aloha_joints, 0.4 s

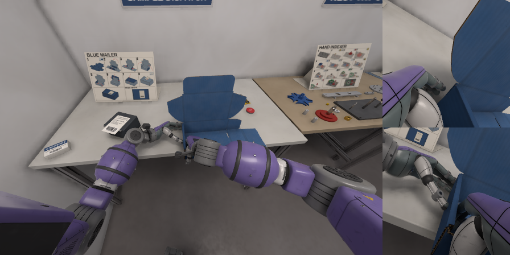R joints 71 20 -86 105 19 -67 82, 429 97 878, -3 24 -97, 97 24 3, 69, tips 15 4 124, 19 88 126, 6 87 124, -11 88 121. L joints 25 21 -1 89 74 -49 23, 524 147 902, 14 -92 -37, -97 -20 14, 96, tips 14 12 123, 21 -106 124, 4 -107 125, -13 -106 122. Torso joints 489. Base. Head 12 47. Camera 129 16 1381, 67 14 -73, 21 -98 0
[0.435, 0.363, -0.017, 1.552, 1.300, -0.854, 0.403, 1.00, 0.014, 0.012, 0.123, 0.021, -0.106, 0.124, 0.004, -0.107, 0.125, -0.013, -0.106, 0.122, 1.238, 0.347, -1.509, 1.830, 0.336, -1.166, 1.429, 0.72, 0.015, 0.004, 0.124, 0.019, 0.088, 0.126, 0.006, 0.087, 0.124, -0.011, 0.088, 0.121, 0.489, 0.000, 0.000, 0.000, 0.211, 0.822]

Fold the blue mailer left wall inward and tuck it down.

[0.434, 0.350, -0.024, 1.565, 1.264, -0.833, 0.436, 1.00, 0.021, 0.008, 0.124, 0.021, -0.105, 0.124, 0.004, -0.106, 0.126, -0.013, -0.106, 0.122, 1.238, 0.338, -1.515, 1.789, 0.384, -1.129, 1.402, 0.77, 0.015, 0.004, 0.125, 0.029, 0.093, 0.125, 0.002, 0.092, 0.126, -0.015, 0.093, 0.123, 0.489, 0.000, 0.000, 0.000, 0.210, 0.822]
